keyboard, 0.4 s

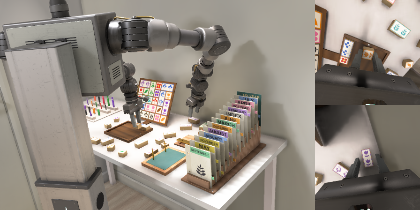R 141 590 1478, -15 91 38, 76 -14 63, 45. L -172 580 1380, 7 100 -5, -57 0 -82, 30. Base. Camera 1452, -4 33 94, 99 11 0

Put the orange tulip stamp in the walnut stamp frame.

L> d6 f6 w15 e6 x8
